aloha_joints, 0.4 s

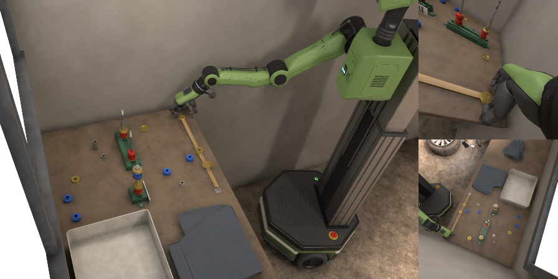R joints 49 -5 44 -56 -1, 731 -85 824, -1 5 -100, 100 8 0, 30, tips 16 16 107, 16 78 108, 6 44 75, -10 40 66. Torso joints 687. Base. Camera 856 1242 2109, -13 -67 -73, -99 7 11
[0.863, -0.091, 0.760, -0.985, -0.016, 0.31, 0.016, 0.016, 0.107, 0.016, 0.078, 0.108, 0.006, 0.044, 0.075, -0.010, 0.040, 0.066, 0.687, 0.000, 0.000, 0.000]

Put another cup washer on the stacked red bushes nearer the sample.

[0.883, -0.083, 0.694, -0.934, -0.004, 0.31, 0.015, 0.016, 0.107, 0.016, 0.077, 0.108, 0.006, 0.044, 0.075, -0.010, 0.040, 0.067, 0.687, 0.000, 0.000, 0.000]
